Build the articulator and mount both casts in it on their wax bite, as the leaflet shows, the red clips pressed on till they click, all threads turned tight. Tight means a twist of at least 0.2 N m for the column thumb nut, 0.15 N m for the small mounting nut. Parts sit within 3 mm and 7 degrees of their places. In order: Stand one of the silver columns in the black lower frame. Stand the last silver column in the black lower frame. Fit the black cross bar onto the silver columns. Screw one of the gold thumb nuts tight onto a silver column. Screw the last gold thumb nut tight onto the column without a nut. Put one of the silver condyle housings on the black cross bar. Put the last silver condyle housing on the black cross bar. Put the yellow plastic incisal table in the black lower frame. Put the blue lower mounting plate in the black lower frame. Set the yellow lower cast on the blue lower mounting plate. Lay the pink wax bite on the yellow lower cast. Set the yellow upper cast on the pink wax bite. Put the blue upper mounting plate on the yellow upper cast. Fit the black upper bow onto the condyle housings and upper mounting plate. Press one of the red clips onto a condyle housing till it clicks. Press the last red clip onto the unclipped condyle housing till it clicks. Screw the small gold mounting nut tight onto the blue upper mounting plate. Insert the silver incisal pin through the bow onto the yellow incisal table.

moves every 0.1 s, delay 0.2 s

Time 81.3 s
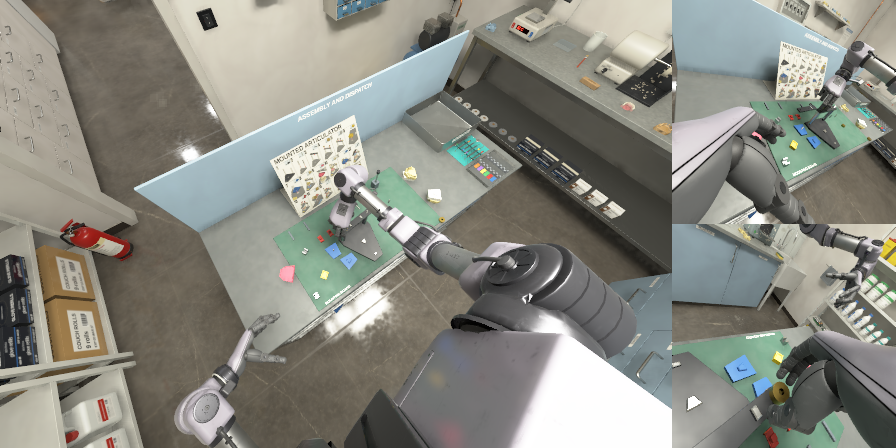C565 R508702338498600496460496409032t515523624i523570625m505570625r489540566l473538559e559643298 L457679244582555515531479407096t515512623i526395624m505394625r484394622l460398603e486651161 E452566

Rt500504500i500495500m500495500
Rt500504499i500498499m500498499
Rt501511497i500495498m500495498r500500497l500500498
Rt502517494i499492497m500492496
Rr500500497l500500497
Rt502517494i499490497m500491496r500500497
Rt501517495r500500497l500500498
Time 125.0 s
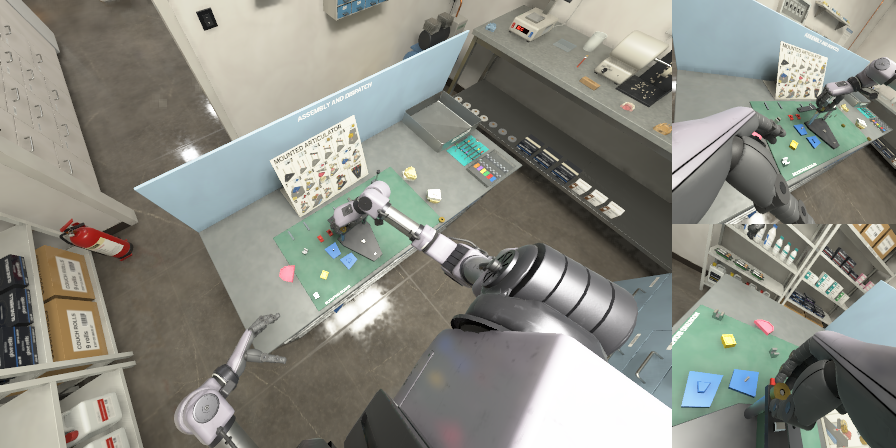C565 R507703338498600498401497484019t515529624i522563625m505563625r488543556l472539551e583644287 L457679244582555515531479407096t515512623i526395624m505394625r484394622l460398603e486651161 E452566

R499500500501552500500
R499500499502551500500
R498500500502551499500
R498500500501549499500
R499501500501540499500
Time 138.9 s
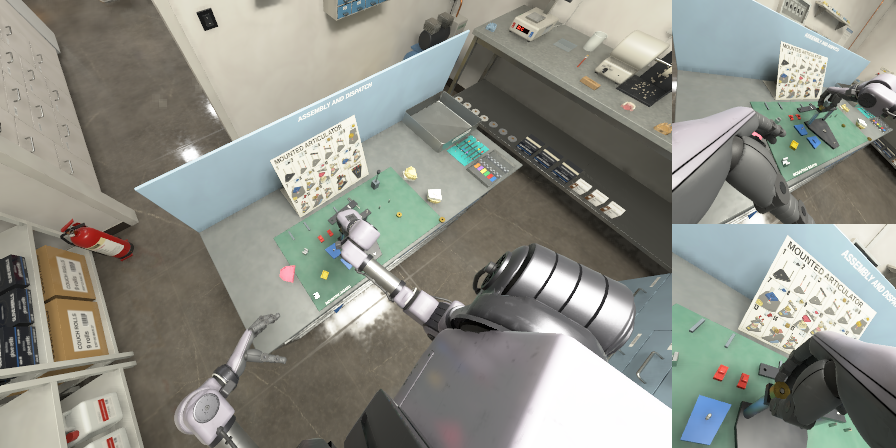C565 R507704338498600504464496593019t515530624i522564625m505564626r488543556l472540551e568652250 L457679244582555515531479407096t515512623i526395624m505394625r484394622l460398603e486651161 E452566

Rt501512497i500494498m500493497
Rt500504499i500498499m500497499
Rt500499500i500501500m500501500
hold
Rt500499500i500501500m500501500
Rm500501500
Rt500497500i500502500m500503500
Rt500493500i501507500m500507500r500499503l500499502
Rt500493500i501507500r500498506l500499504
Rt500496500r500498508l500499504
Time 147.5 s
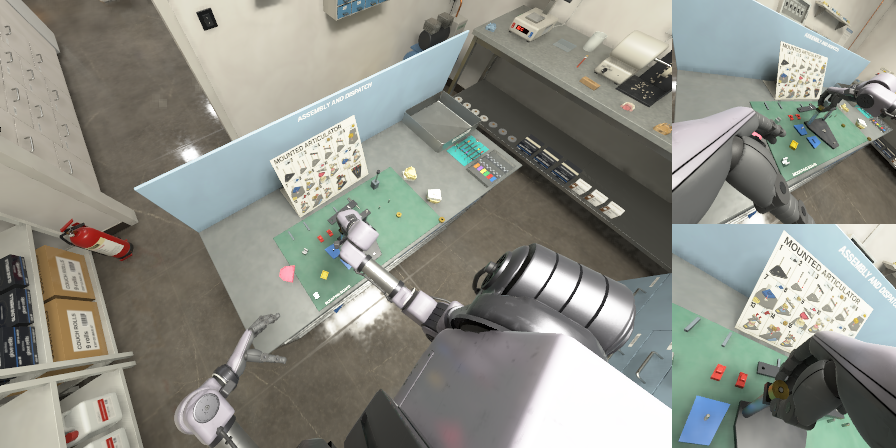C565 R507704338499600504470496595018t514530624i522564625m505562624r488543556l472540551e566652250 L457679244582555515531479407096t515512623i526395624m505394625r484394622l460398603e486651161 E452566

R500501500500514500500
R500501500500510500500
hold
hold
hold
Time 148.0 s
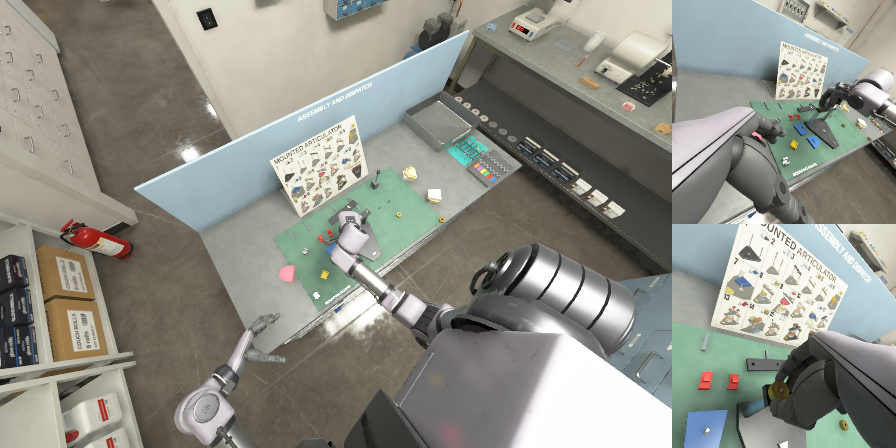C565 R507704338500600504495496600018t514530624i522564625m505562624r488543556l472540551e560652248 L457679244582555515531479407096t515512623i526395624m505394625r484394622l460398603e486651161 E452566

Rt502509498i500496499m500497499
Rt500499500i500499500m500499500
Ri500501500m500501500
hold
Rt500500499i500501500m500502500
Rt500499500i500502500
Rt500495500i501505500m500506500
Rt501494500i501507500m500507500r500498504l500499504
Rt501495500i500505500r500499505l501497505
Rr500499505l501498506
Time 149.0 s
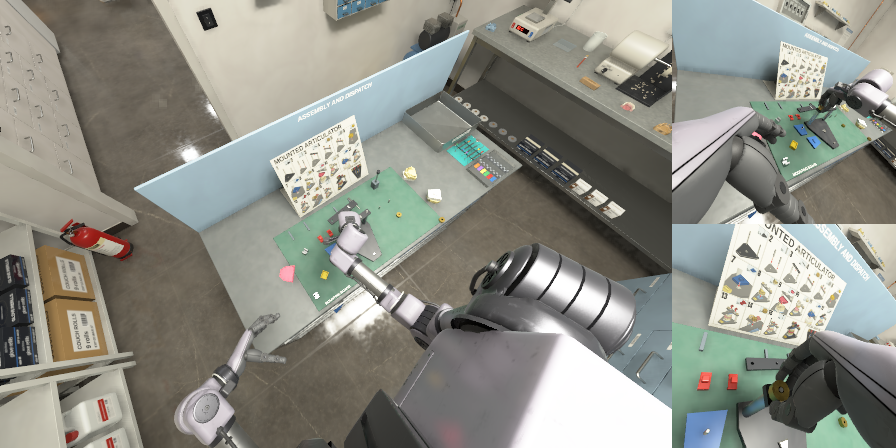C565 R507704338500600504496496600025t514526624i522567625m505565624r488543556l472540551e559652249 L457679244582555515531479407096t515512623i526395624m505394625r484394622l460398603e486651161 E452566

Rm500502501r500499506l500499505
Rt500500501
R500499500500496500500r500499504l500500502
R500499500500488500500r500499502l500500501
R500499500500473500500l500500501
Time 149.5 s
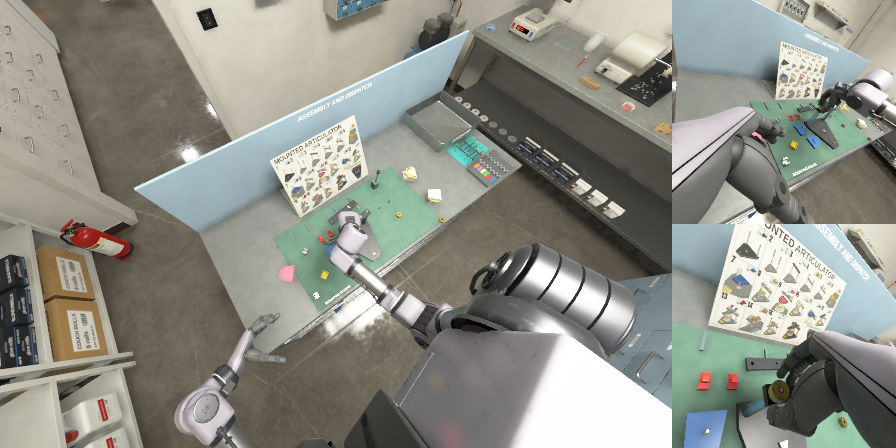C565 R507704338500600504496496600036t515522624i523572625m505572625r489541563l473538558e559652249 L457679244582555515531479407096t515512623i526395624m505394625r484394622l460398603e486651161 E452566

R500499500500458500500
R501499500500448500500
R501498500500445501500
R500498500499444501500
R500498501499443501500
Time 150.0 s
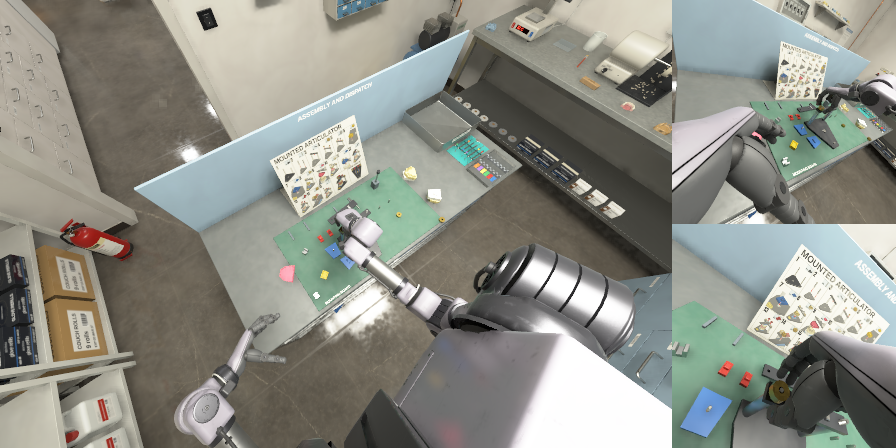C565 R507704338499600503453497588036t515522625i523572625m505572625r489540566l473538559e572651254 L457679244582555515531479407096t515512623i526395624m505394625r484394622l460398603e486651161 E452566

R500498502499443501500
R500498502499444501500
R500498501498443501500
R499499501498443501500
R499500501498451500500
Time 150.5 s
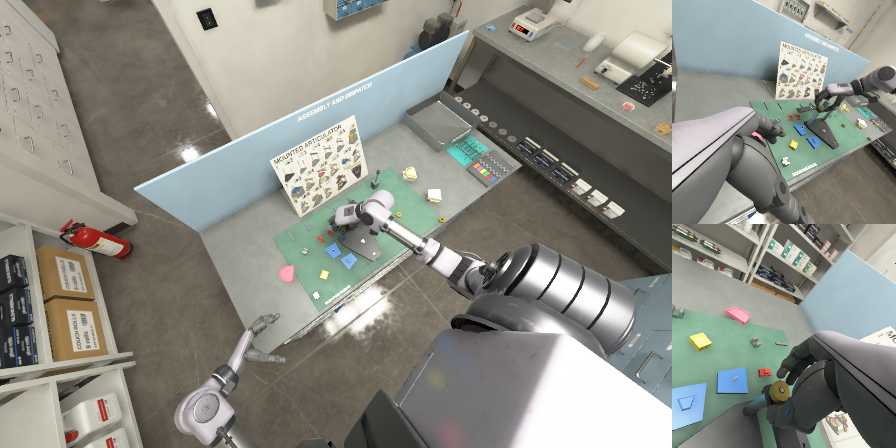C565 R507704338497600501400498498036t515522625i523572625m505572625r489540566l473538559e585645281 L457679244582555515531479407096t515512623i526395624m505394625r484394622l460398603e486651161 E452566

R499501501499463500500
R501501500499478500500t500499500
Rt500498500
hold
Rt500497500
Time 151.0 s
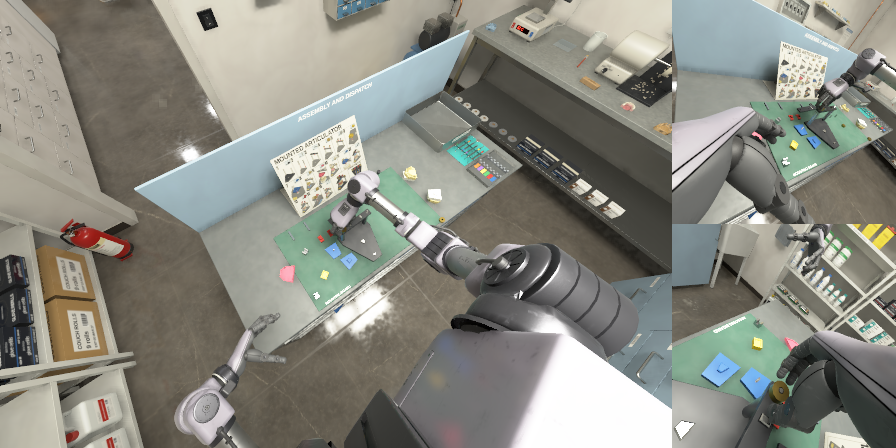C565 R507704339497600498428496431034t515523625i523572625m505572625r489540566l473538559e570643295 L457679244582555515531479407096t515512623i526395624m505394625r484394622l460398603e486651161 E452566

Rt500496500
Rt500503500i500497500m500496500
Rt500504500i500496500m500495500
Rm500495500
R499500500500499500500t500504500i500496500m500495500
Rt500503500i500496500m500495500
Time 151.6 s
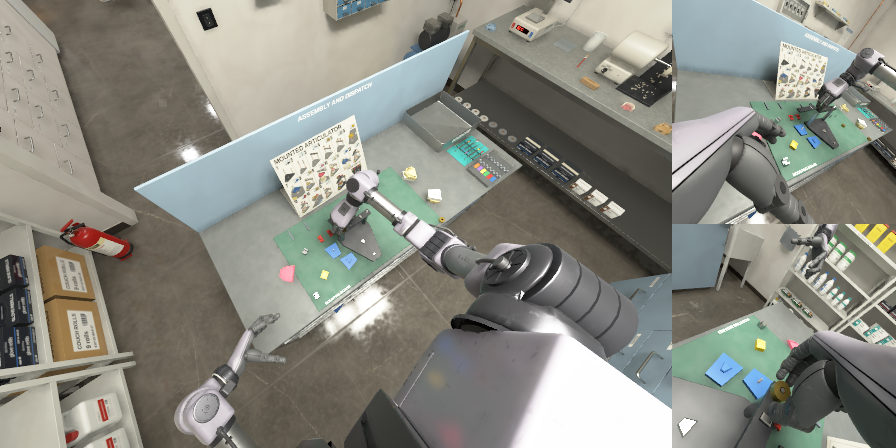C565 R507704339497600497429496430028t515526624i522569625m505568625r489540566l473538559e570643296 L457679244582555515531479407096t515512623i526395624m505394625r484394622l460398603e486651161 E452566

Rt500503500i500496500m500494500
Rt500499500i500496500m500499499
Ri500498500m500500499
Rt501513497i500495499m500493497r500500499l500500499
Rt502525492i499489497m500487495r500500497l500500497
Rt502525491i499489496m500487495
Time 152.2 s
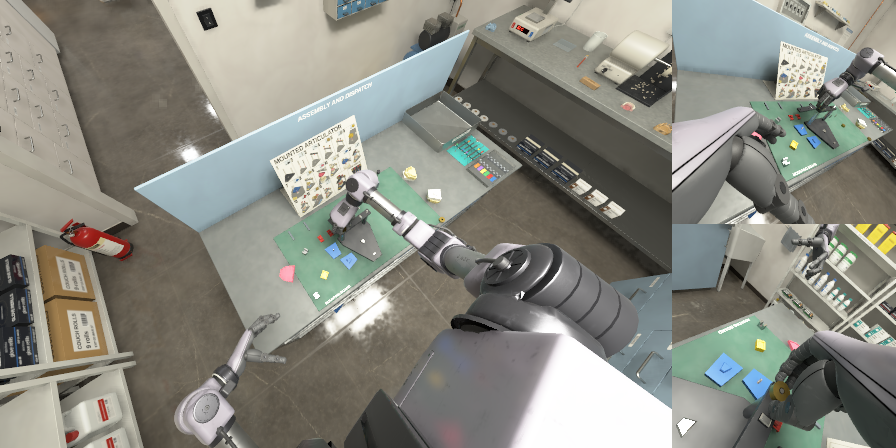C565 R507704339497600497430496429023t515527624i522565625m505565625r489540566l473538559e569643296 L457679244582555515531479407096t515512623i526395624m505394625r484394622l460398603e486651161 E452566

Ri499488496m500486495r500500497
Rr500500497l500500498
Rl500500498
Rr500500497l500500498
Rr500501497l500500498
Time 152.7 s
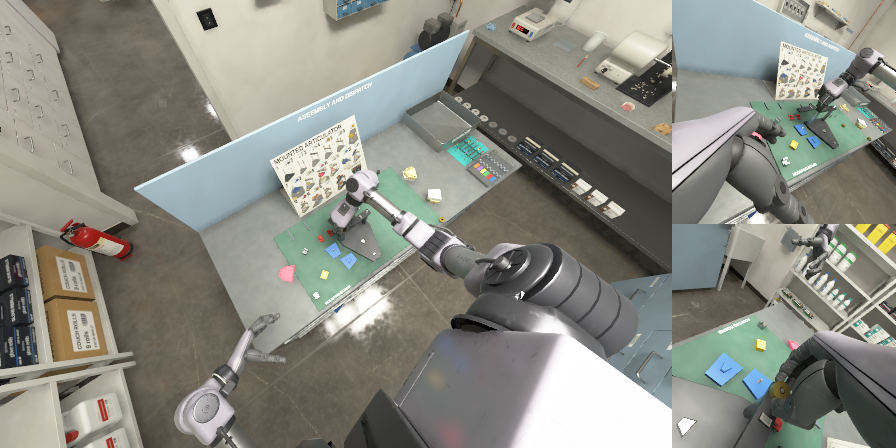C565 R507704339497600497430496429018t515530624i522564625m505563625r489540561l473538556e569643296 L457679244582555515531479407096t515512623i526395624m505394625r484394622l460398603e486651161 E452566

hold
R501500500500503500500r500501498l500501498
R501500500500508500500
R501500500500513500500m500486494r500501498l500501498
R500500501500517500500
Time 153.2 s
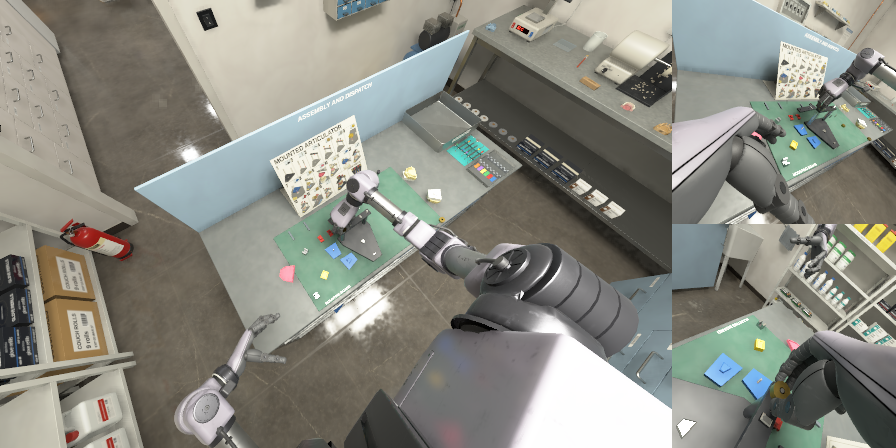C565 R507704339497600497428496431018t515530624i522564625m505563626r488541558l473538553e570643295 L457679244582555515531479407096t515512623i526395624m505394625r484394622l460398603e486651161 E452566

R500500501500519500500t503525491i499488496m500485493r500501499l500501499
R500500500500521500500t504528489i499487495m500483492
R501499500500522500500t504531487i499485494m500482491r500501500l500501499
R501499500501522500500t505533486i499484494m500481491
R501499501501522500500t505530488i499487496m500483492
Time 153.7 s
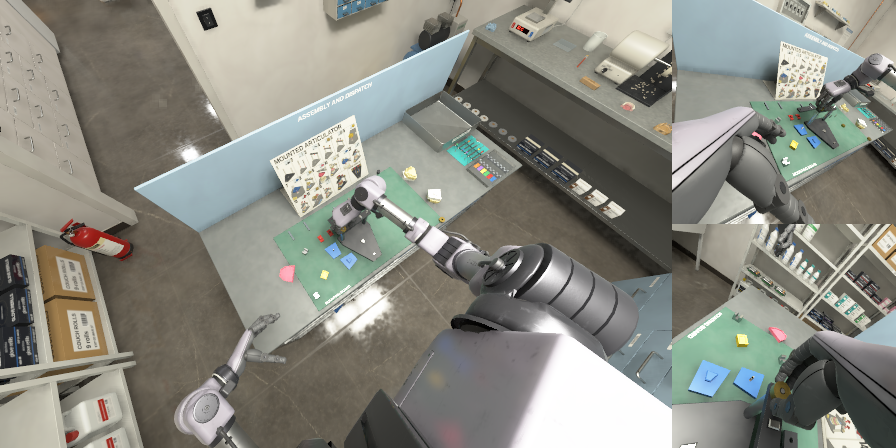C565 R507704338497600498411496455018t514530624i522563625m505563626r488542556l472539551e578644291 L457679244582555515531479407096t515512623i526395624m505394625r484394622l460398603e486651161 E452566

R500500500500521500500t505533486i499485495m500481491
R500500500500518500500
R501500500500515500500
R501500501500511500500
hold
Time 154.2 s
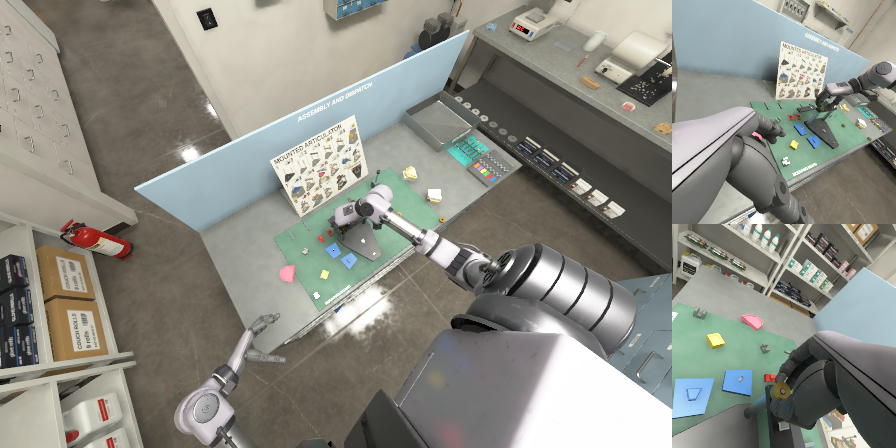C565 R507704338496600499400496493017t513531624i522563625m505563626r488543556l472540551e585644284 L457679244582555515531479407096t515512623i526395624m505394625r484394622l460398603e486651161 E452566

hold
hold
R501500501501506500500
R501500501501511500500t507533485m500480490
R501500500500516499500
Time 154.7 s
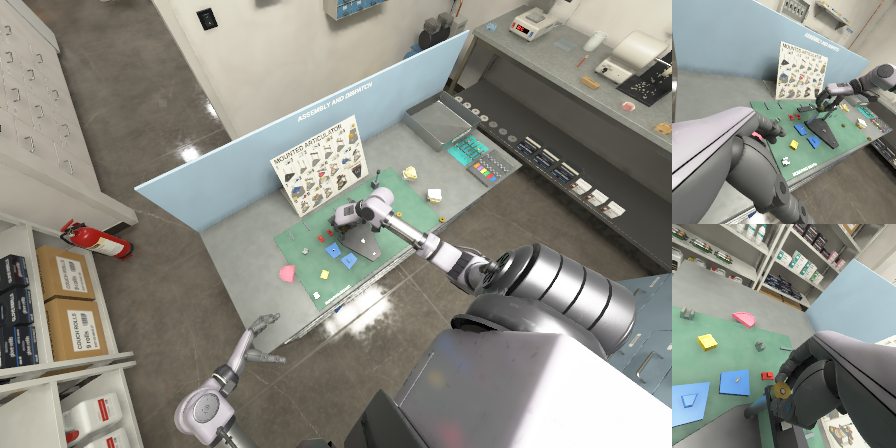C565 R507704338496600500400496501017t513531624i522563625m505563626r488543556l472540551e586645281 L457679244582555515531479407096t515512623i526395624m505394625r484394622l460398603e486651161 E452566

R501500500500519499500
R501500499500520500500
R501500500500520500500
R501501500500518500500
R501501500500514499500
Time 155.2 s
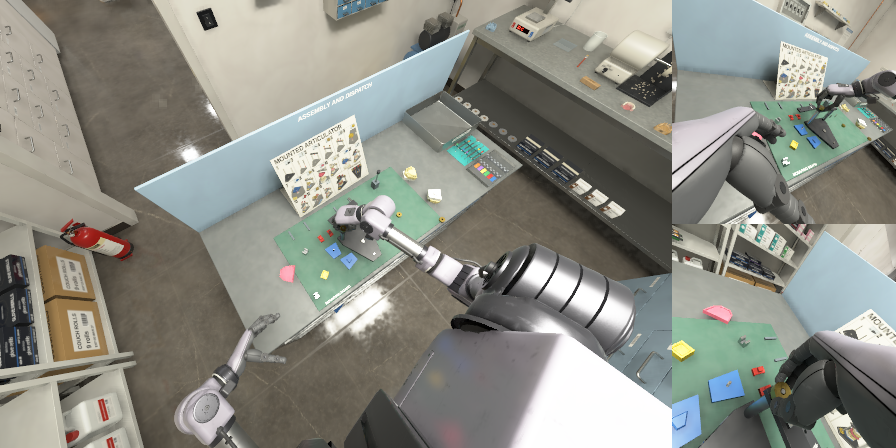C565 R507704338496600501405496531017t514531624i522562625m505564626r488543556l472540551e586647273 L457679244582555515531479407096t515512623i526395624m505394625r484394622l460398603e486651161 E452566

R501501500500509499500
Rt507532486
hold
hold
R502500500500506500500
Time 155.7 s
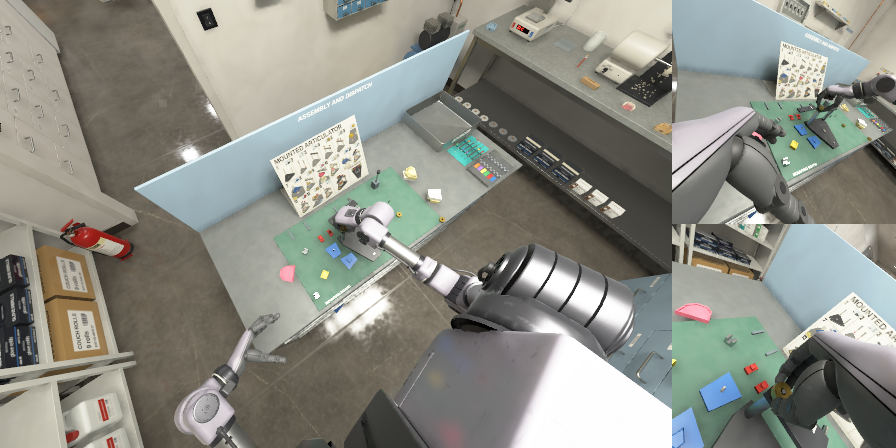C565 R507704338496600501412496547017t513531624i522562625m505564626r488543556l472540551e583648267 L457679244582555515531479407096t515512623i526395624m505394625r484394622l460398603e486651161 E452566

R502500500500512500500
R501501500500517499500
R501501500500518499500t509532486i499487495m500478489
R501501500500518499500
R502501500500516499500
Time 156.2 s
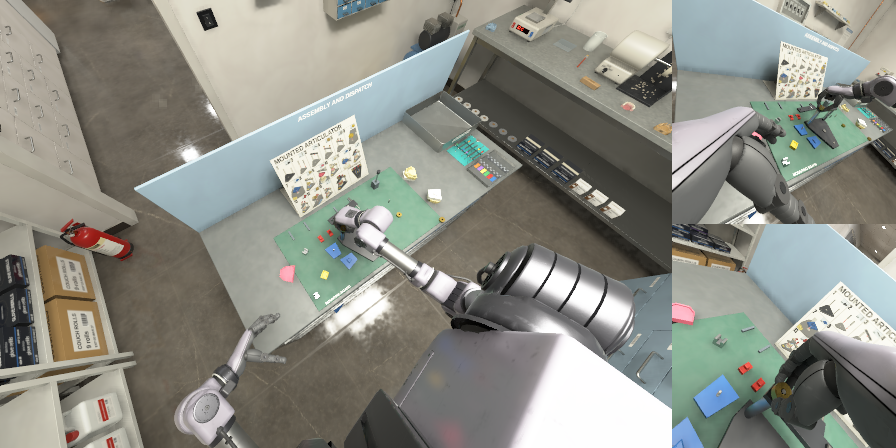C565 R507704338497600502421496561017t513531624i522562625m505564626r488543556l472540551e581649263 L457679244582555515531479407096t515512623i526395624m505394625r484394622l460398603e486651161 E452566

hold
R502501500500504499500
hold
R502502500500501500500
hold
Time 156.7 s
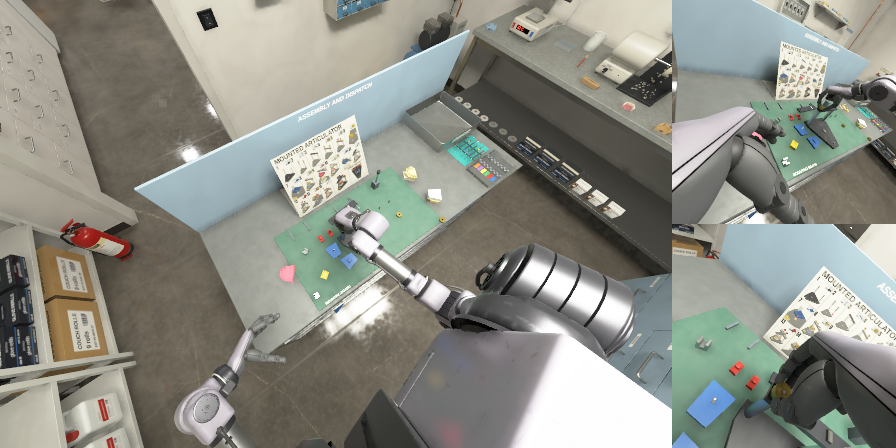C565 R507703338497600503433496574017t514531624i522561624m505564626r488543556l472540551e576651257 L457679244582555515531479407096t515512623i526395624m505394625r484394622l460398603e486651161 E452566

hold
R502501500t507525491i499491497m500483492
Rt502509498i500497499m500494498
Rt500499500i500501500m500500501
Rm500501500
Rt501499500i500501500
Rm500500499
Rt500497500i500502500m500502499
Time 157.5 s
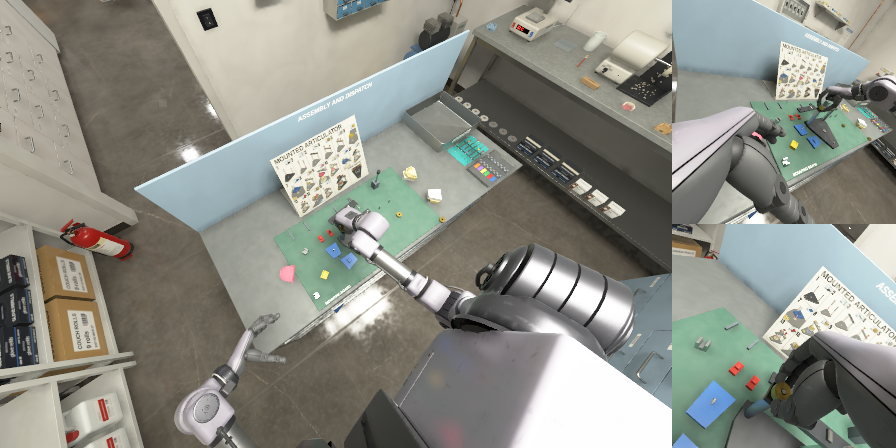C565 R507704338497600503433496574021t513529624i522563625m505567627r488543556l472540551e576651257 L457679244582555515531479407096t515512623i526395624m505394625r484394622l460398603e486651161 E452566

Rt500493500i501506500m500505499r500499503l500499503
Rt501493500i501510500m500507499r500499505l501498505
Ri501509500m500504500r500499505l501498506
Ri500505500m500501500r500499505l500499505
Ri500499500r500499505l500500504
Ri500497500m500499500r500499504
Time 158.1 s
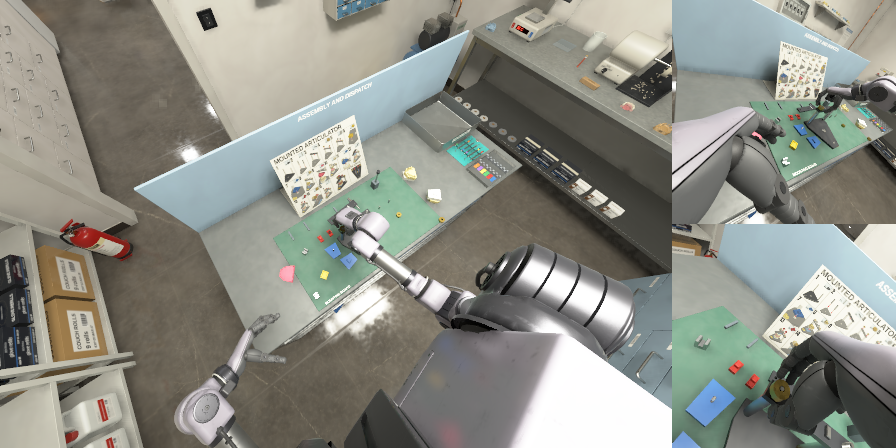C565 R507704338497600503433496574036t514522624i523574625m505573625r488542560l473538555e576651257 L457679244582555515531479407096t515512623i526395624m505394625r484394622l460398603e486651161 E452566

Rr500499503
hold
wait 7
R500500500500499500500
R500500501500491500500
R500500501500484500500
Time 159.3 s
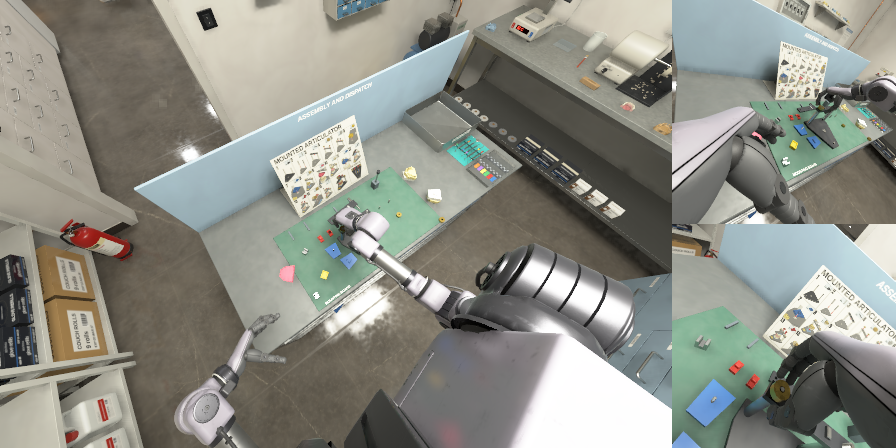C565 R507704338497600503433496574036t515522624i523572625m505572625r489540566l473538559e576651257 L457679244582555515531479407096t515512623i526395624m505394625r484394622l460398603e486651161 E452566

R500499502500484500500
R500500500500486500500
R500500500500484500500
R501500501500482500500
R500499502500488500500
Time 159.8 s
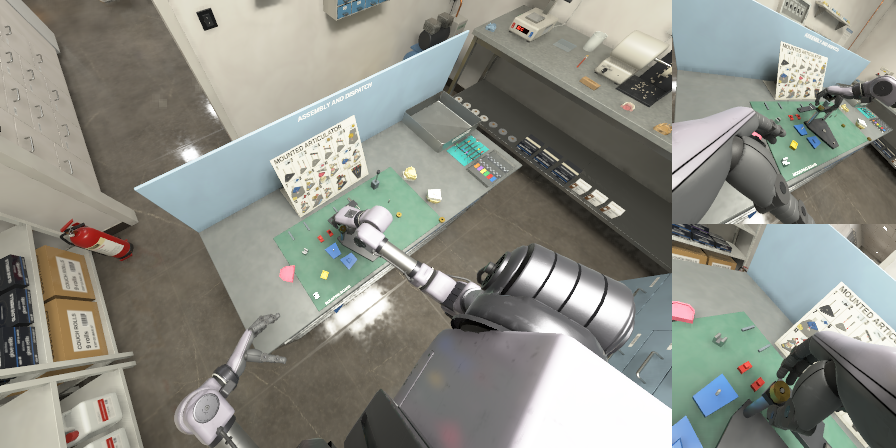C565 R507704338497600503417496556036t515522624i523572625m505572625r489540566l473538559e580650263 L457679244582555515531479407096t515512623i526395624m505394625r484394622l460398603e486651161 E452566

R500500501499495500500
hold
hold
Rt500501500i500499500m500498500
Rt500504500i500496500m500495500
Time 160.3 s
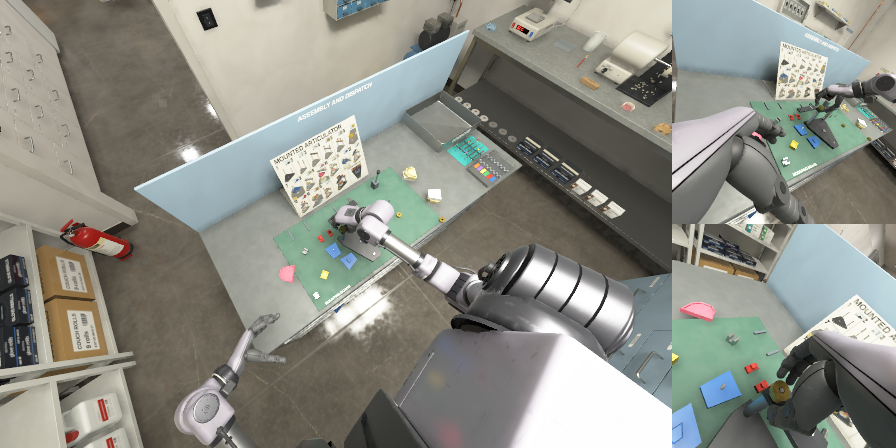C565 R507704339497600502410497543036t515522624i523572625m505572625r489540566l473538559e583648268 L457679244582555515531479407096t515512623i526395624m505394625r484394622l460398603e486651161 E452566

Rm500495500
Rt500504500i500496500m500495500
Rt500503500i500496500m500495500
Rt500503500i500496500m500495500
Rt500503500i500496500m500495500
Rt500503500i500496500m500499499
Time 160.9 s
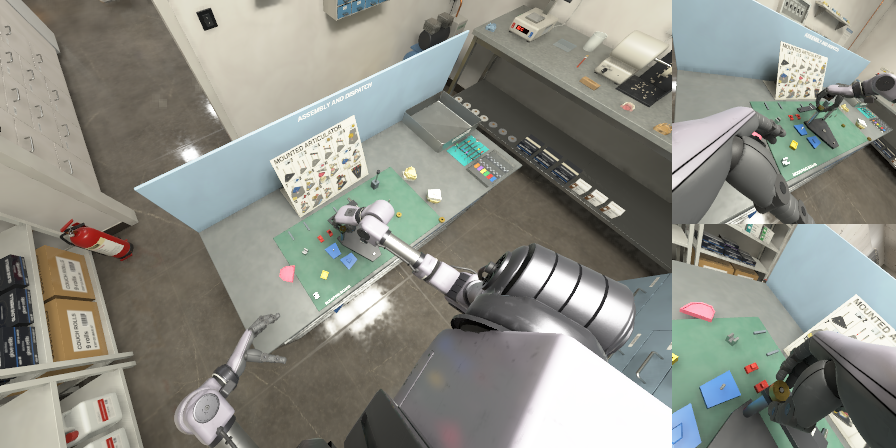C565 R507704339497600501410497543026t515526624i522567625m505566626r489540566l473538559e583648269 L457679244582555515531479407096t515512623i526395624m505394625r484394622l460398603e486651161 E452566

Rt500499500i500499500m500498499
Rt501512497i500494498m500493497r500500499l500500499
Rt503524492i499488496m500487495r500500497l500500497
hold
Rt503523492i499488496m500487494r500500497
Rt503524491i499487496m500486494r500500497l500500498
Rt504527489i499485495m500484493l500500498
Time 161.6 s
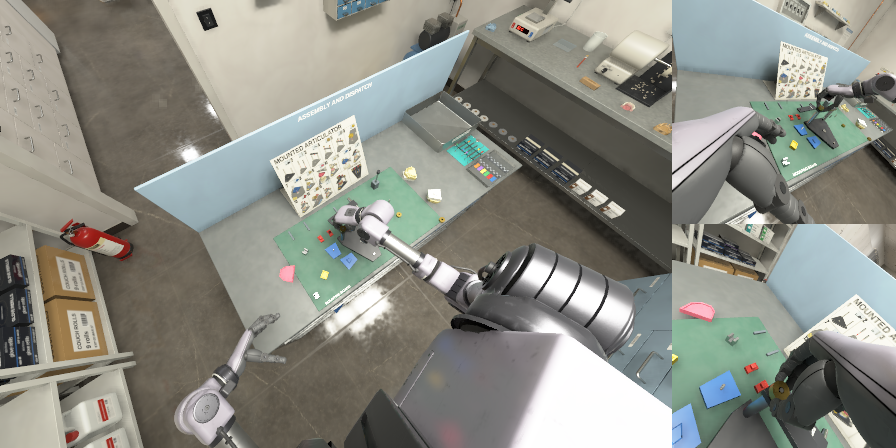C565 R507704339497600501410497543019t514530624i522564625m505563625r489540563l473538556e583648269 L457679244582555515531479407096t515512623i526395624m505394625r484394622l460398603e486651161 E452566

Rt505530487i499483494m500483492r500500497l500500498
Rt505531487m500482492r500501497l500501498
R500500500500501500500l500501498
R500500500500506500500r500501497l500501498
R501500500500512500500
R501500499500516500500
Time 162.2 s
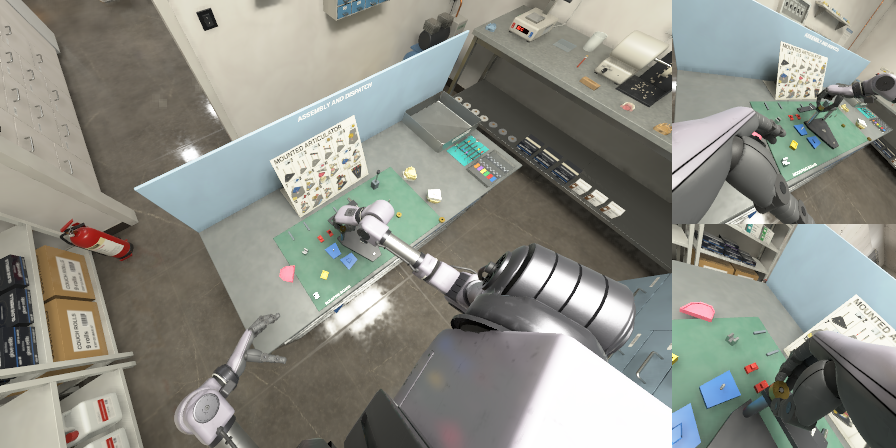C565 R507704339497600502410496543017t513531624i522564625m505562625r488541559l473539553e583648269 L457679244582555515531479407096t515512623i526395624m505394625r484394622l460398603e486651161 E452566

R501500500500519500500t508531486r500501499l500501499
R500500500500518500500
R501500500501515500500
R501500500501509499500
R502500500500504499500
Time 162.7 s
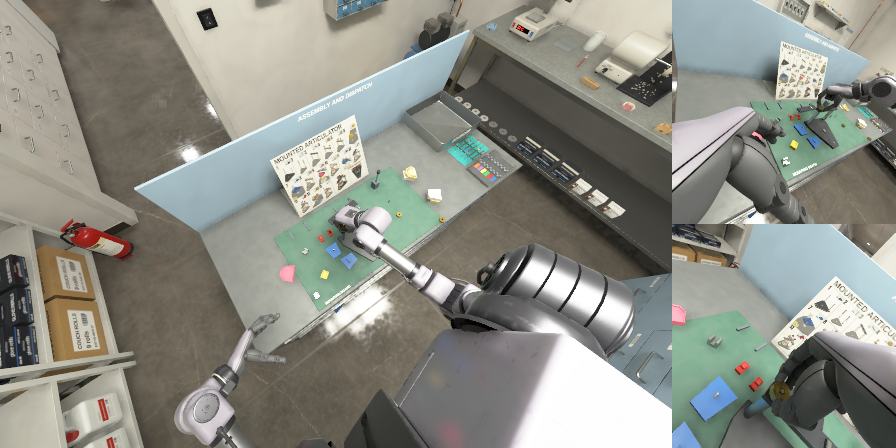C565 R507704339497600502425496566017t513531624i522562625m505563626r488542556l472540551e579650261 L457679244582555515531479407096t515512623i526395624m505394625r484394622l460398603e486651161 E452566

R501501501
Rt509531486m500480490r500501500
R502501501500501500500
R502500501500503500500
R502500501500506499500
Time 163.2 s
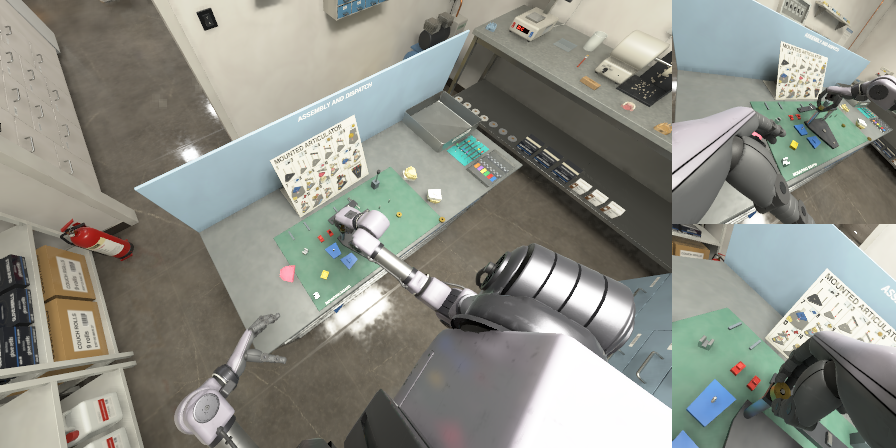C565 R506704339497600503430496571017t513531623i522562625m505563626r488543556l472540551e577651259 L457679244582555515531479407096t515512623i526395624m505394625r484394622l460398603e486651161 E452566

R501501500500508499500
R502501500500508500500
hold
hold
R502501501
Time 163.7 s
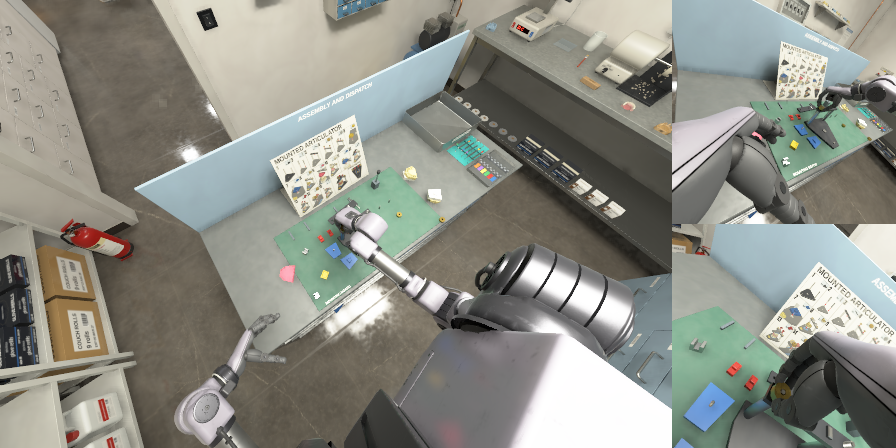C565 R506704339497600503437496578017t513531623i522562624m505564626r488543556l472540551e575651256 L457679244582555515531479407096t515512623i526395624m505394625r484394622l460398603e486651161 E452566

Rt510532486i499486495
Rt508524491i499490496m500485493
Rt503509498i500496499m500495498
Rt499500500i500501500m500501500
Rt500499500
Ri500501500
Rt501499500m500500499
Rt500497500i500501500m500502500
Rt501493500i501505500m500507500r500499503l500499502
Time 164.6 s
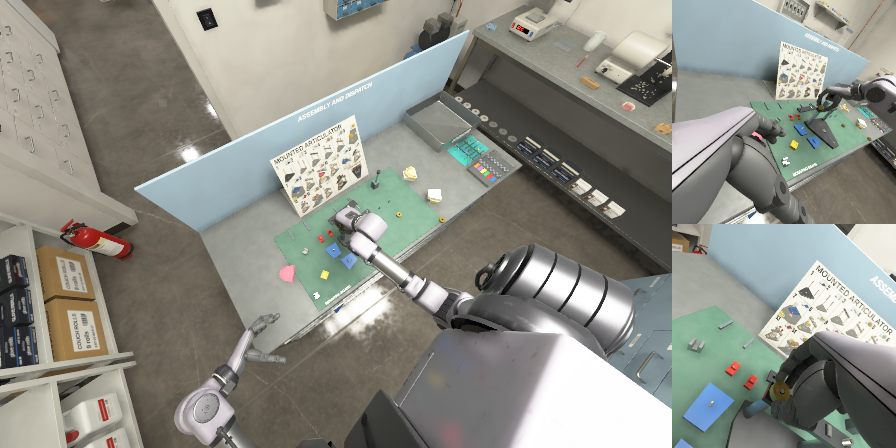C565 R507704339497600503438496578022t513529624i522566625m505565626r488543556l472540551e575651256 L457679244582555515531479407096t515512623i526395624m505394625r484394622l460398603e486651161 E452566

Ri501508500m500507500r500498506l500499504
Rt502495501i501508500r500497507l500499504
Ri500503500r500498506l500499505
Ri500499500r500499504l500499504
Rt501500500l500499504
